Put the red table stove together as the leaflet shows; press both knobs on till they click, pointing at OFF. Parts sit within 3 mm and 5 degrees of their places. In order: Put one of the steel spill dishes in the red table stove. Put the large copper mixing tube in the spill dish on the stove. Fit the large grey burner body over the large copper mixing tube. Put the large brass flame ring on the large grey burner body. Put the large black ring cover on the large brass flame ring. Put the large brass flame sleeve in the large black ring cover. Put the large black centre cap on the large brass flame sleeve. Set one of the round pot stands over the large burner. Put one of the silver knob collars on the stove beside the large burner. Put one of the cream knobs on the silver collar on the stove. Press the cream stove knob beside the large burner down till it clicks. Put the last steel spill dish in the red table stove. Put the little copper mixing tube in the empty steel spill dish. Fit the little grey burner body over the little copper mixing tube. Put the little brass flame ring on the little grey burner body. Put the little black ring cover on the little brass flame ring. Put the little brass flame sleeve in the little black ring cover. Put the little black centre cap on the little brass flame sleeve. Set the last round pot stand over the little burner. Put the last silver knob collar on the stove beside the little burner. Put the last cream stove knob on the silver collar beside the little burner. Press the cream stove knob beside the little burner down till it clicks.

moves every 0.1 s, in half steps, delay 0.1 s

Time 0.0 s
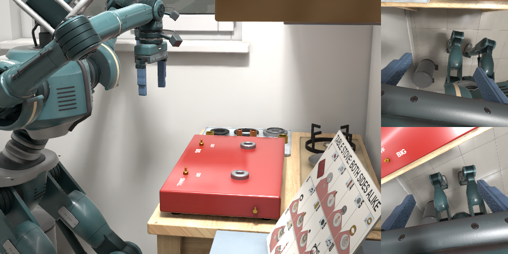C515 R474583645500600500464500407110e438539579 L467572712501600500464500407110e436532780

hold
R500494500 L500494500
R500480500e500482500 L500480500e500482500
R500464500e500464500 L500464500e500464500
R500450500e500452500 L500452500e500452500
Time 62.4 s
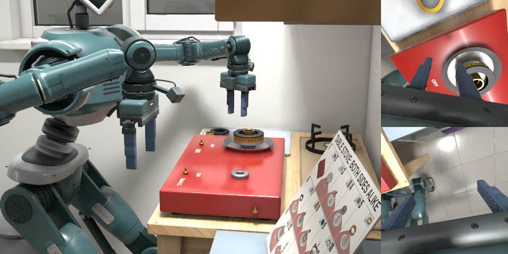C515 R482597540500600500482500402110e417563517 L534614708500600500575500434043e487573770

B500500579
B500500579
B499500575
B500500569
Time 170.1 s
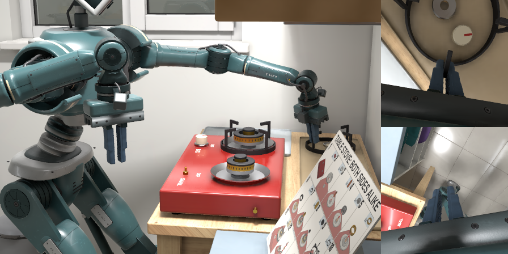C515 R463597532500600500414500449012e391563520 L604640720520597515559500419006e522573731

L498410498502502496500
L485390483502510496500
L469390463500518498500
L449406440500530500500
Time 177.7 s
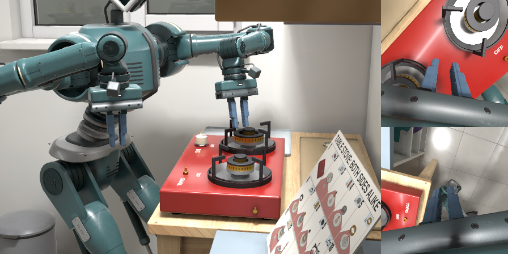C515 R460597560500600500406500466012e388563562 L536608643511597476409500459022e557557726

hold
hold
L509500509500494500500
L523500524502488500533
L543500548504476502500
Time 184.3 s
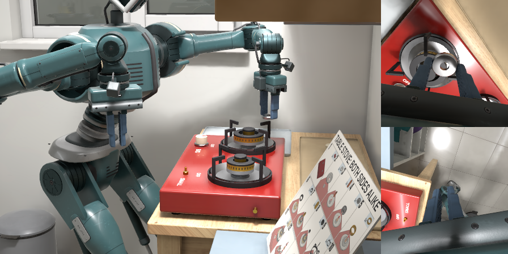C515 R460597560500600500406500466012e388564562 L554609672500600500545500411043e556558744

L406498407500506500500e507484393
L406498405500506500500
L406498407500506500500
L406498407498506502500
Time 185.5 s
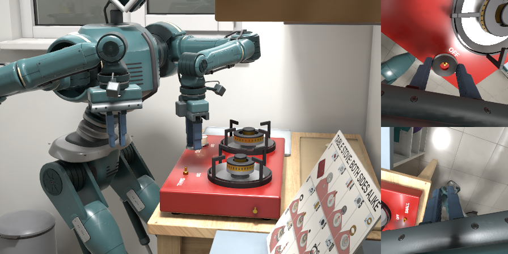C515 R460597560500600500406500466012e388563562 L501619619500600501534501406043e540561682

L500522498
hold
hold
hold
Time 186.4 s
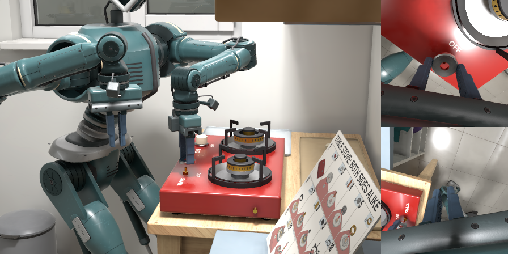C515 R460597560500600500406500466012e388563562 L497626617500600500534500406043e538564680

L498528498
L500522500
L502518500
L502510500
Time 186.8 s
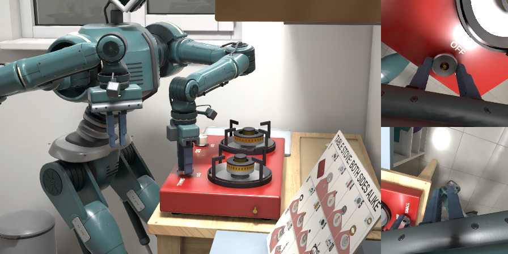C515 R460597560500600500406500466012e388563562 L497632617500600500534500406043e537567679

L500504500
hold
hold
L500500500500500500510
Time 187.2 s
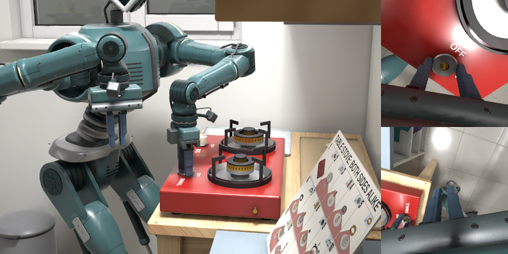C515 R460597560500600500406500466012e388563562 L497633617500600500534500406043e537567679

hold
hold
hold
L500492500
L500478502
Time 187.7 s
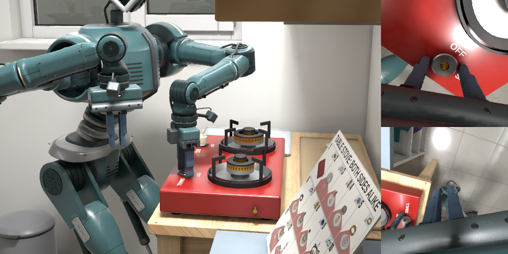C515 R460597560500600500406500466012e388563562 L497633617500600500534500406053e537567679

L507452505
L515424512
L533408529500502500493
L555408549502504500500
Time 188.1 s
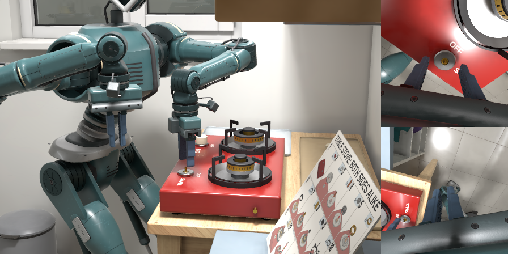C515 R460597560500600500406500466012e388563562 L499620619500600500534500406053e540559683

L577428566502504500500
L593454581500506500500
L600478588500506500500
L602494590502506502500e542496614
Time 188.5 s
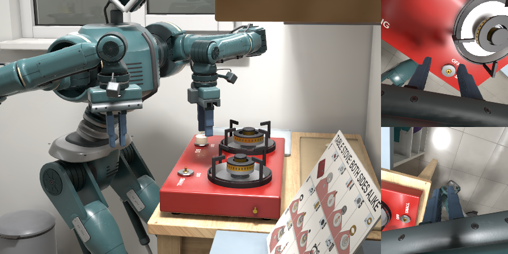C515 R460597560500600500406500466012e388563562 L516607633500600499530499405046e551555703

L602502588502506502500
L602502588502506500500
L602502590502506500500
L602502588502506500500
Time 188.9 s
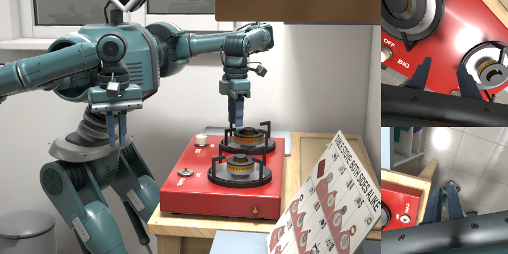C515 R460597560500600500406500466012e388563562 L540607655500600500525500403046e556556728

L602504588500506500500
L602502588500506500500
L602502588502506500500
L604502588502506500500
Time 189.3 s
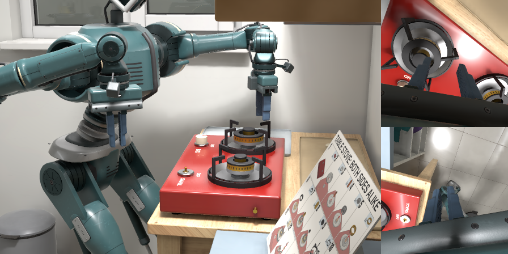C515 R460597560500600500406500466012e388563562 L559608671499600499521500402046e555559748

L604502590500508500500e483504564
L602502590500508498500e482498556
L602504588500506498500
L601510586500506500500
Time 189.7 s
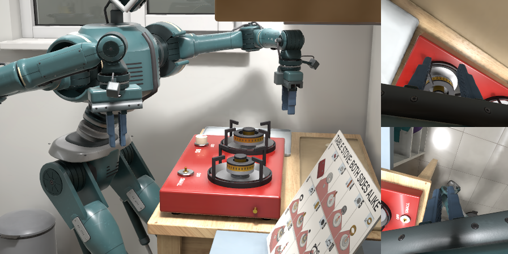C515 R460597560500600500406500466012e388563562 L581608690500600500517500401046e551559760

L599522584500506500500
L597536584502506500500
L591554579502506498500
L586572571500506498500
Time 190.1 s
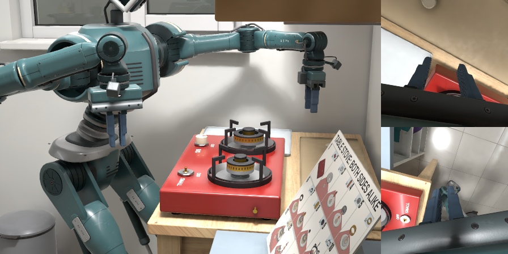C515 R460597560500600500406500466012e388563562 L601614708499600500513500401046e550563763

L575582563500506498500
L562586550
L544576536502504500500
L526554519
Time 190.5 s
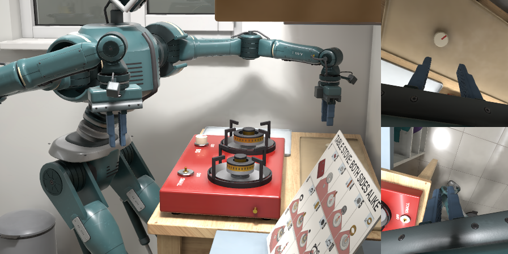C515 R460597560500600500406500466012e388563562 L616631722500600500510500400046e552569758

L515530508500502498500
L506512501
hold
hold
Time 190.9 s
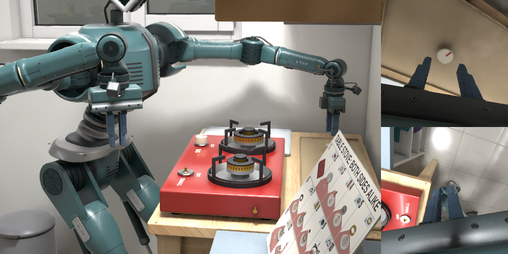C515 R460597560500600500406500466012e388563562 L619636723500600500508500400046e552571757

hold
hold
hold
L500500498
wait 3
L500514500
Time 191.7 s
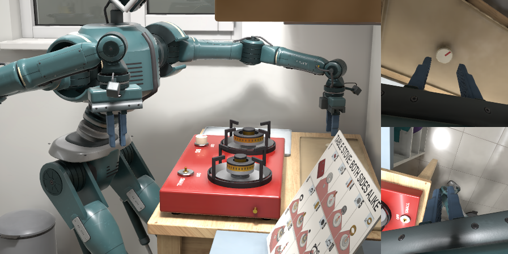C515 R460597560500600500406500466012e388563562 L619636723500600500508500400046e552571757

L500532500
L500552500
L500560500
L500550500
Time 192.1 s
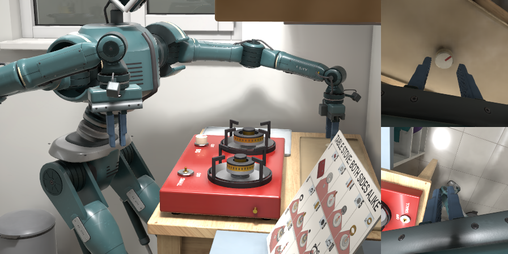C515 R460597560500600500406500466012e388563562 L619647723500600500508500400046e553575755

L500532500500500500484
L500516500
hold
hold
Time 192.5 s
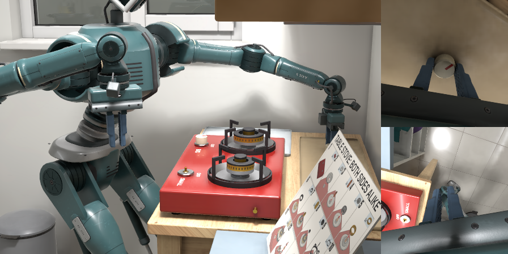C515 R460597560500600500406500466012e388563562 L619650723500600500508500400035e553577754

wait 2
L500486500500500500492
L500468500
L500436500
L500408500e500454516
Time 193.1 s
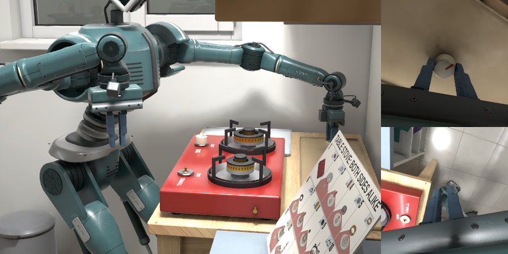C515 R460597560500600500406500466012e388563562 L619643723500600500508500400035e553574756

L498382498
L489374491500498500500
L467382471500496500500
L445404451500494502500
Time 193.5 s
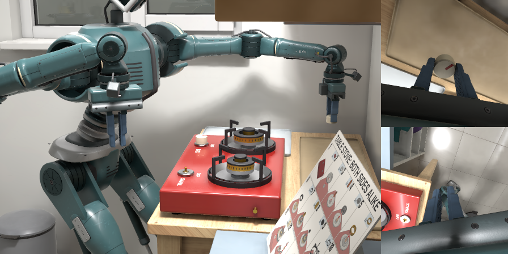C515 R460597560500600500406500466012e388563562 L616618720501600500510500400035e552563760

L422436432500492502500
L407468419500492500500
L400488412500490500500
L398496410500490502500
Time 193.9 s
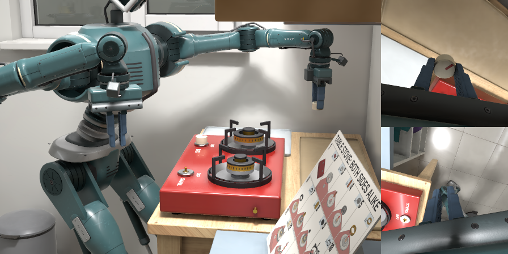C515 R460597560500600500406500466012e388563562 L598609705501600500516500401035e550560762

L398500410500490502500e508490479
L396502410500490502500e511490471
L400498412498490500500
L400498410498490500500
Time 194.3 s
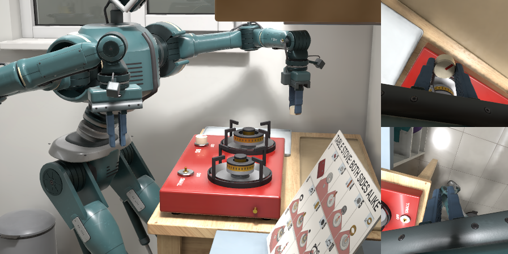C515 R460597560500600500406500466012e388563562 L576609686500600500523500403035e553559756

L400498410500490500500
L398498410500490500500
L398498412498490500500
L400498412498490502500e509486413
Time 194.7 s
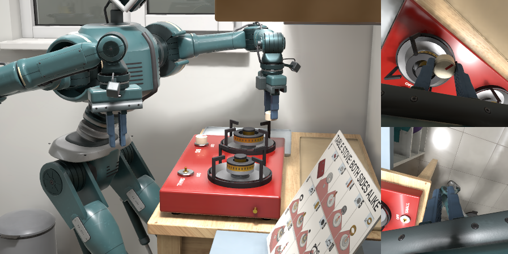C515 R460597560500600500406500466012e388563562 L555608667501600500530500405035e556558741

L400498412500490502500
L400498412500490500500
L398498412498490500500
L400498412498490500500
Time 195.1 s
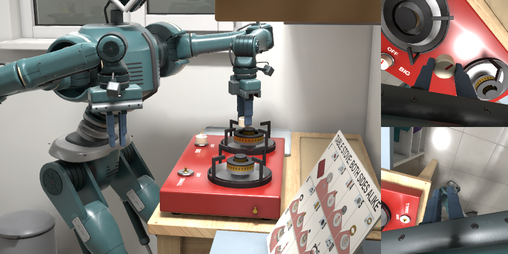C515 R460597560500600500406500466012e388563562 L534608648500600500536500407035e556555719

L400498412500490500500
L400500412500490500500
L401508414498490500500
L405520415498492500500
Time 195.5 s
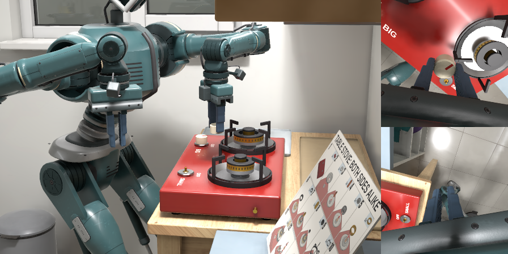C515 R460597560500600500406500466012e388563562 L513608630500600501543501410035e548554695

L424546431498494500500
L447566453498494500500
L473562477
L491544491
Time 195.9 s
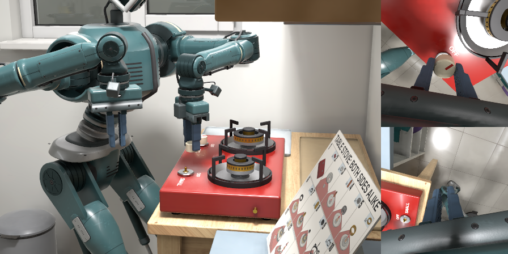C515 R460597560500600500406500466012e388563562 L500619619500600500547500412035e540560682

L500522498
hold
L500500500
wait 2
L491502495
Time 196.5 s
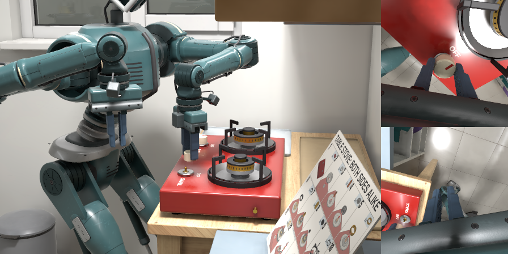C515 R460597560500600500406500466012e388563562 L500622619500600500547500412035e540562682

L485508492
L483520492
L487528493
L491526495
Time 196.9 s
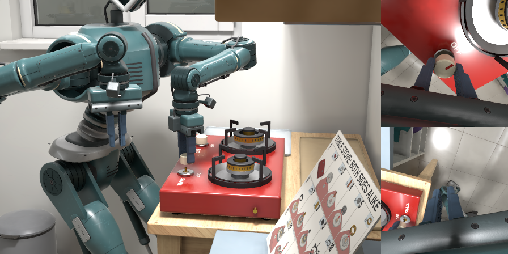C515 R460597560500600500406500466012e388563562 L497626617500600500547500412035e537563680

L498520498
L500514500
L500512500
hold
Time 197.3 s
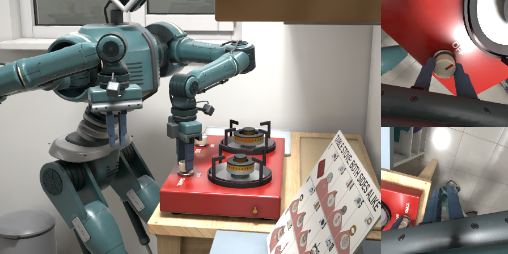C515 R460597560500600500406500466012e388563562 L497629617500600500547500412035e537565679

hold
hold
L500500500500500500510
L500500500500500500508
hold
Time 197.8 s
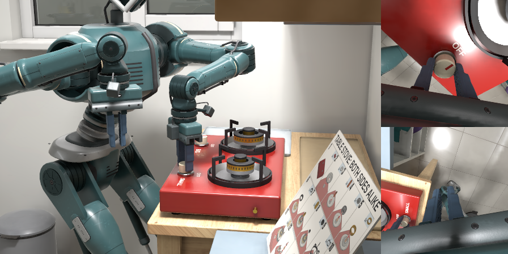C515 R460597560500600500406500466012e388563562 L497629617500600500547500412041e537565679

hold
L500494500
L500486500
L502478500
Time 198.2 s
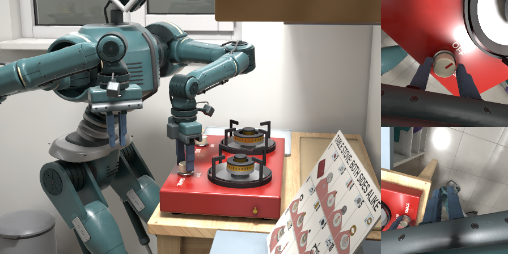C515 R460597560500600500406500466012e388563562 L497628617500600500547500412043e537565679

L502476500
L502480500
L500490500
hold
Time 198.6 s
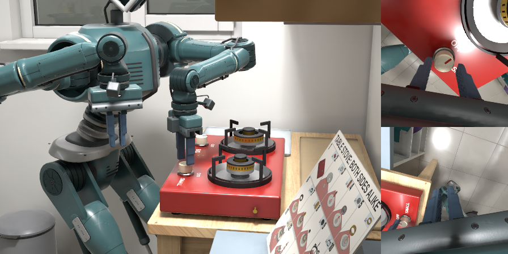C515 R460597560500600500406500466012e388563562 L497624617500600500547500412043e537563679

hold
L500500500500500500474
hold
hold
hold
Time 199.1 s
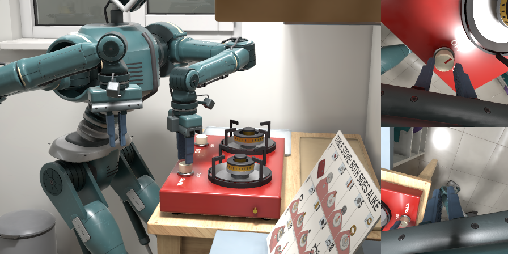C515 R460597560500600500406500466012e388563562 L497624617500600500547500412025e537563679

hold
hold
L500504500
L500512500
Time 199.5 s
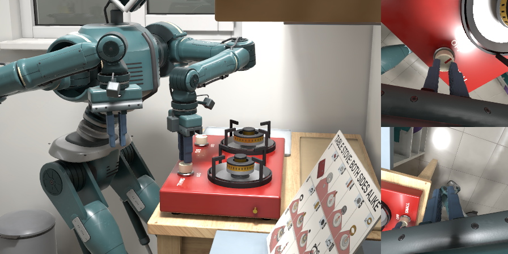C515 R460597560500600500406500466012e388563562 L497624617500600500547500412017e537563679

L500518500
L500520500
L500524500
L500532500
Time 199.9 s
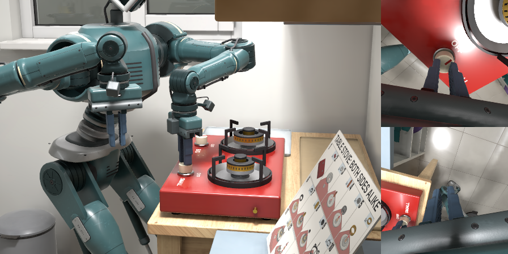C515 R460596560500600500406500466012e388563563 L497626617500600500547500412017e537564679

L500532500
L500534500
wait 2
R502502498500500500540 L500520500
R502500496500500500540 L502502502
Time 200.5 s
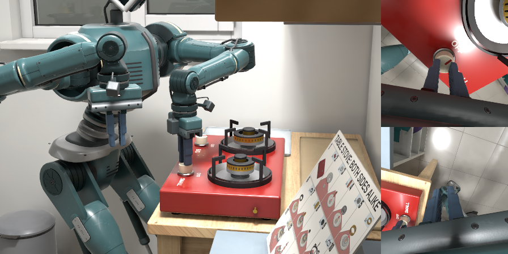C515 R460597561500600500406500466013e387563563 L497626617500600500547500412017e537564679

R502500498500500500540 L507474509
R500498500500500500540 L514442523500500500540
R500498502500500500540 L531426551500500500540
R500500500500500500540 L551428579500500500540e551450579
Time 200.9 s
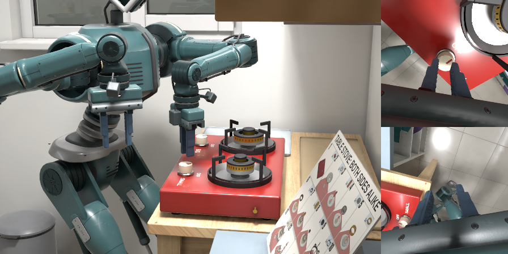C515 R460597560501600500406500466049e388563562 L500616622500600500547500412030e541558685

R500500500500500500540 L560434594500500500540e554458597
R500500500500500500540 L563436602500500500540e549466607
R500500500500500500540 L565440604502500500540
R500500500500500500534 L565442602502500500540
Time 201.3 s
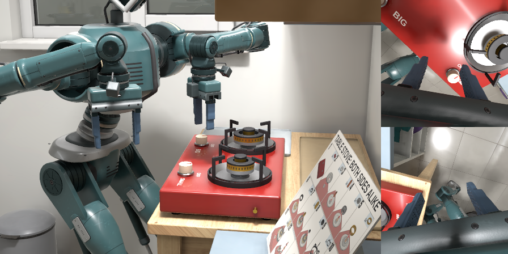C515 R460597560501600500406501466085e388563563 L513603643500600499547499412066e552551707

R500500500 L558448594502500500540
L551454583502500500535
L536466561
L524478538
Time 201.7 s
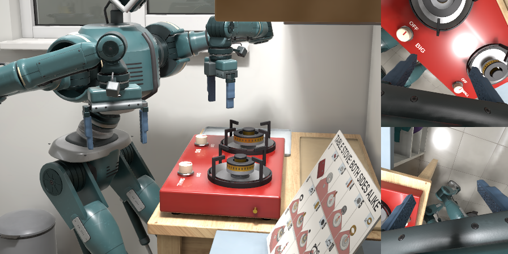C515 R460597560501600500406501466110e388563563 L524593659500600499547499412102e555548727

L512490517
hold
hold
hold
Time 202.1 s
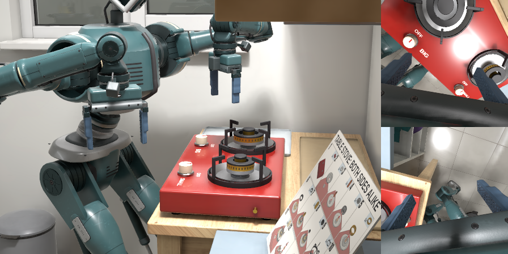C515 R460597560501600500406501466110e387563563 L525592662500600500547500412110e555548729

hold
hold
hold
hold
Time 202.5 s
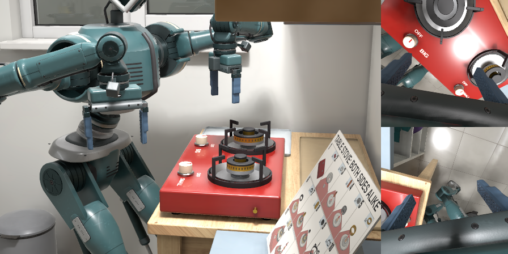C515 R460597560501600500406501466110e387563563 L525592662500600500547500412110e555548729

hold
hold
hold
hold
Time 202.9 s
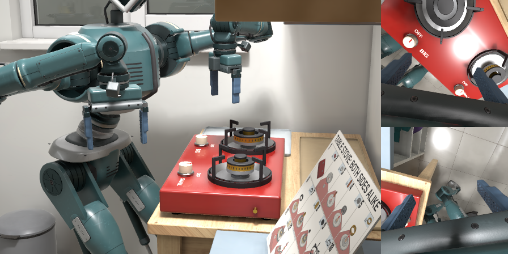C515 R460597560501600500406501466110e387563563 L525592662500600500547500412110e555548729

done
